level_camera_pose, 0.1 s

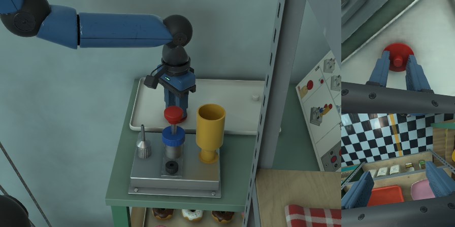R -160 520 208, 0 100 0, 9 0 100, 94. L 8 652 843, 0 100 0, -62 0 78, 32. Base. Camera 682, -1 62 79, 100 1 0
R460630302500600500509500600094 L502663461500600500438500578032 B500500500

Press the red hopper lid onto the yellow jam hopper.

L502663461500600500438500578000
